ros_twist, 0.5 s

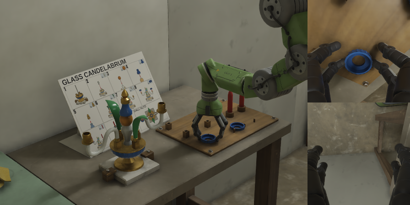R 389 -425 975, 0 0 -100, 6 100 0, 126, tips 18 -74 147, 18 74 147, -18 74 147, -18 -74 147. L 410 138 808, 0 0 -100, -85 -53 0, 65, tips 19 41 147, 18 -40 147, -18 -32 147, -18 32 146. Base. Camera -709 1431 1692, 68 -62 -40, -68 -73 -3

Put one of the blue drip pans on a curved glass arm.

right_twist: {linear: {x: 0.000, y: 0.000, z: 0.000}, angular: {x: 0.00, y: 0.00, z: 0.00}}
right_gripper: {position: 0.126}
right_thumb: {thumb_x: 0.000, thumb_y: 0.000, thumb_z: 0.000}
right_index: {index_x: 0.000, index_y: 0.000, index_z: 0.000}
right_middle: {middle_x: 0.000, middle_y: 0.000, middle_z: 0.000}
right_ring: {ring_x: 0.000, ring_y: 0.000, ring_z: 0.000}
left_twist: {linear: {x: 0.008, y: 0.007, z: 0.105}, angular: {x: 0.00, y: 0.00, z: 0.00}}
left_gripper: {position: 0.065}
left_thumb: {thumb_x: 0.000, thumb_y: 0.000, thumb_z: 0.000}
left_index: {index_x: 0.000, index_y: 0.000, index_z: 0.000}
left_middle: {middle_x: 0.000, middle_y: 0.000, middle_z: 0.000}
left_ring: {ring_x: 0.000, ring_y: 0.000, ring_z: 0.000}
cmd_vel: {linear: {x: 0.000, y: 0.000}, angular: {z: 0.000}}
